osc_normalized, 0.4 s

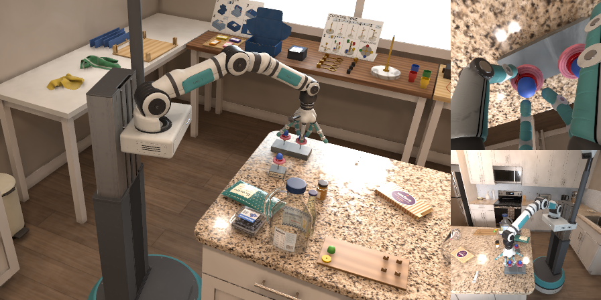R 648 398 102, 0 0 -100, 5 100 0, 50, tips 0 -33 146, 107 -35 134, 20 26 146, -20 27 146, -108 -35 133. Base. Camera 592 -1577 1204, -13 84 -52, 98 18 4

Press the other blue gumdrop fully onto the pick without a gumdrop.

[0.002, 0.002, 0.231, 0.000, 0.000, 0.000, 0.37, 0.000, 0.000, 0.000, 0.015, -0.010, -0.018, 0.000, 0.000, 0.000, 0.000, 0.000, 0.000, -0.003, -0.002, 0.001, 0.000, 0.000, 0.000]
